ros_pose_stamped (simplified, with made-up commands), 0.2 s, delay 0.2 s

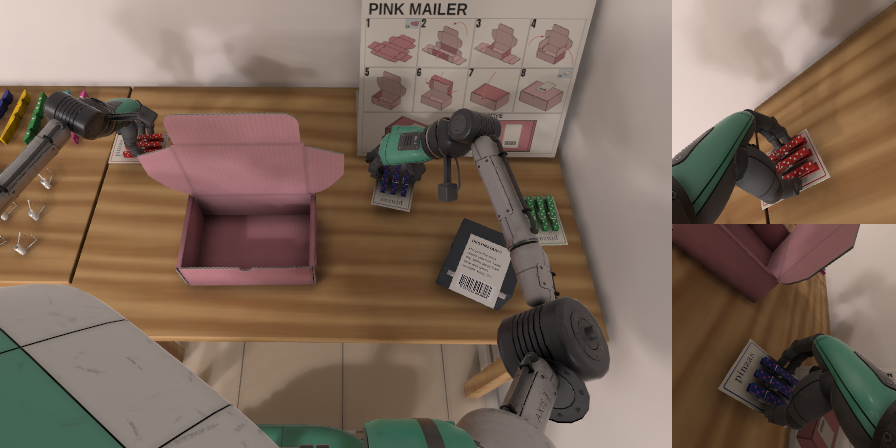R 626 -253 57, 21 -4 -98, 24 97 1, 50, tips 15 11 124, 23 79 125, 6 74 125, -10 40 64, -21 39 58. L 704 253 60, 1 0 -100, -100 -4 -1, 46, tips 15 -15 125, 24 -75 125, 6 -76 125, -10 -40 59, -21 -40 54. Base. Camera 110 -143 781, 49 0 -87, 0 -100 0
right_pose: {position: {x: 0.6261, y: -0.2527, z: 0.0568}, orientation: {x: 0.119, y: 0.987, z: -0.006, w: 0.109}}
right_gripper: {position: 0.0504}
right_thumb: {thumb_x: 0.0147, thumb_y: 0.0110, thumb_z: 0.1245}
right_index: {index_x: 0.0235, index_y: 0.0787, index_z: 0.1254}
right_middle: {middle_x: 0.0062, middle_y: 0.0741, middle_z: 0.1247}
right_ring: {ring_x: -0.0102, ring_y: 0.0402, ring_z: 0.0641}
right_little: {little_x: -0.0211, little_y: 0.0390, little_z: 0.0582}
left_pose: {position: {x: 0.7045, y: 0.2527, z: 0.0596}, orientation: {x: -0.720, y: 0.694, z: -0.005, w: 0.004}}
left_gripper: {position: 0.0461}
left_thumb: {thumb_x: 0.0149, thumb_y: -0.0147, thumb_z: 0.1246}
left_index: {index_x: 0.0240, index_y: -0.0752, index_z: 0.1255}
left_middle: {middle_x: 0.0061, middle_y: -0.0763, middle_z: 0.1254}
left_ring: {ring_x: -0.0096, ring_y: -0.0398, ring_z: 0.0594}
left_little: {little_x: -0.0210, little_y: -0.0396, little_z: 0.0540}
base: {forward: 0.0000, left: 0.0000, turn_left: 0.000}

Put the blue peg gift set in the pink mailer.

right_pose: {position: {x: 0.5267, y: -0.2261, z: 0.0931}, orientation: {x: 0.298, y: 0.949, z: -0.027, w: 0.103}}
right_gripper: {position: 0.0347}
right_thumb: {thumb_x: 0.0167, thumb_y: 0.0340, thumb_z: 0.1215}
right_index: {index_x: 0.0225, index_y: 0.0647, index_z: 0.1234}
right_middle: {middle_x: 0.0063, middle_y: 0.0630, middle_z: 0.1229}
right_ring: {ring_x: -0.0101, ring_y: 0.0402, ring_z: 0.0602}
right_little: {little_x: -0.0201, little_y: 0.0390, little_z: 0.0552}
left_pose: {position: {x: 0.6059, y: 0.2790, z: 0.0967}, orientation: {x: -0.717, y: 0.697, z: -0.005, w: 0.003}}
left_gripper: {position: 0.0313}
left_thumb: {thumb_x: 0.0169, thumb_y: -0.0387, thumb_z: 0.1196}
left_index: {index_x: 0.0228, index_y: -0.0632, index_z: 0.1235}
left_middle: {middle_x: 0.0058, middle_y: -0.0651, middle_z: 0.1226}
left_ring: {ring_x: -0.0096, ring_y: -0.0410, ring_z: 0.0573}
left_little: {little_x: -0.0212, little_y: -0.0409, little_z: 0.0509}
base: {forward: -0.0002, left: 0.0000, turn_left: 0.000}
